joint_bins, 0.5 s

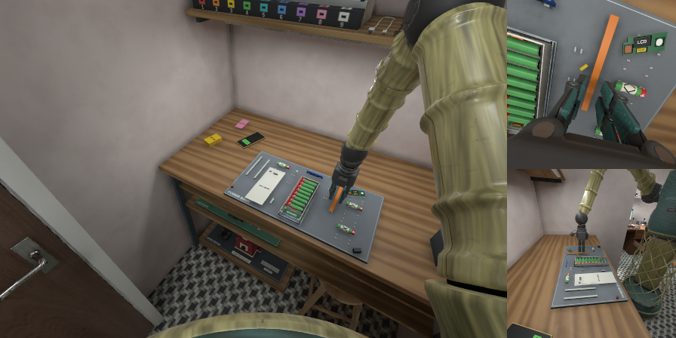R joints 121 11 -9 99 5 -22 16, 727 -390 63, 0 0 -100, -57 -82 0, 27. Torso joints 794. Base. Camera 132 -6 797, 72 -5 -69, -7 -100 0

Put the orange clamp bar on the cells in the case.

125 128 129 127 128 130 128 62 128 128 128 128
